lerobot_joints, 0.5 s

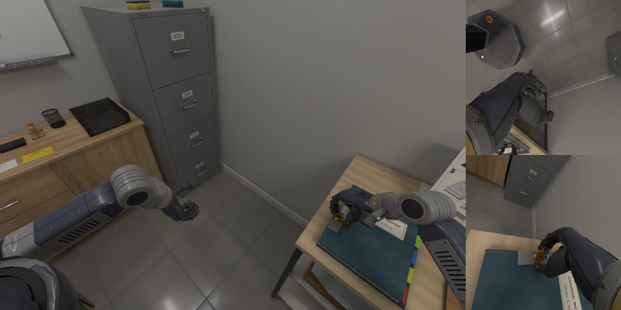R joints 71 52 -76 100 60 -70 -12, 494 -263 52, 0 0 -100, 87 50 0, 28, tips 16 24 125, 24 67 126, 6 67 125, -10 41 66, -21 39 59. L joints 77 66 -92 124 61 -75 -154, 446 218 101, 84 -34 -43, 43 -9 90, 47, tips 15 -16 124, 21 -78 125, 4 -78 125, -13 -78 122, -28 -80 109. Torso joints 527. Base. Camera 115 17 596, 73 14 -66, 19 -98 0
{"right_j1.pos": 71.2, "right_j2.pos": 52.3, "right_j3.pos": -76.3, "right_j4.pos": 100.1, "right_j5.pos": 60.5, "right_j6.pos": -70.4, "right_j7.pos": -11.8, "right_grip.pos": 29, "right_thumb_x.pos": 16.0, "right_thumb_y.pos": 24.3, "right_thumb_z.pos": 125.0, "right_index_x.pos": 23.6, "right_index_y.pos": 67.1, "right_index_z.pos": 125.6, "right_middle_x.pos": 6.3, "right_middle_y.pos": 67.0, "right_middle_z.pos": 125.2, "right_ring_x.pos": -9.9, "right_ring_y.pos": 40.6, "right_ring_z.pos": 65.7, "right_little_x.pos": -21.4, "right_little_y.pos": 39.5, "right_little_z.pos": 59.3, "left_j1.pos": 77.4, "left_j2.pos": 66.1, "left_j3.pos": -91.7, "left_j4.pos": 124.0, "left_j5.pos": 61.0, "left_j6.pos": -75.2, "left_j7.pos": -154.3, "left_grip.pos": 49, "left_thumb_x.pos": 15.1, "left_thumb_y.pos": -16.0, "left_thumb_z.pos": 124.4, "left_index_x.pos": 21.1, "left_index_y.pos": -78.1, "left_index_z.pos": 125.4, "left_middle_x.pos": 4.1, "left_middle_y.pos": -77.9, "left_middle_z.pos": 125.5, "left_ring_x.pos": -12.6, "left_ring_y.pos": -78.2, "left_ring_z.pos": 121.8, "left_little_x.pos": -27.7, "left_little_y.pos": -80.2, "left_little_z.pos": 109.0, "t1.pos": 527.1, "forward.pos": 0.0, "left.pos": 0.0, "turn_left.pos": 0.0}

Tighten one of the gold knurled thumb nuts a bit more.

{"right_j1.pos": 59.7, "right_j2.pos": 62.0, "right_j3.pos": -68.0, "right_j4.pos": 75.5, "right_j5.pos": 83.4, "right_j6.pos": -76.0, "right_j7.pos": -47.7, "right_grip.pos": 27, "right_thumb_x.pos": 14.8, "right_thumb_y.pos": 26.1, "right_thumb_z.pos": 124.6, "right_index_x.pos": 23.7, "right_index_y.pos": 67.1, "right_index_z.pos": 125.3, "right_middle_x.pos": 6.4, "right_middle_y.pos": 67.5, "right_middle_z.pos": 125.5, "right_ring_x.pos": -9.9, "right_ring_y.pos": 40.6, "right_ring_z.pos": 65.8, "right_little_x.pos": -21.2, "right_little_y.pos": 39.3, "right_little_z.pos": 58.9, "left_j1.pos": 77.4, "left_j2.pos": 66.2, "left_j3.pos": -91.7, "left_j4.pos": 124.0, "left_j5.pos": 61.0, "left_j6.pos": -75.2, "left_j7.pos": -154.3, "left_grip.pos": 49, "left_thumb_x.pos": 15.3, "left_thumb_y.pos": -16.5, "left_thumb_z.pos": 124.4, "left_index_x.pos": 21.2, "left_index_y.pos": -78.3, "left_index_z.pos": 125.4, "left_middle_x.pos": 4.2, "left_middle_y.pos": -77.4, "left_middle_z.pos": 125.7, "left_ring_x.pos": -12.6, "left_ring_y.pos": -78.0, "left_ring_z.pos": 121.7, "left_little_x.pos": -27.8, "left_little_y.pos": -80.7, "left_little_z.pos": 109.0, "t1.pos": 527.1, "forward.pos": -0.1, "left.pos": 0.1, "turn_left.pos": 0.0}
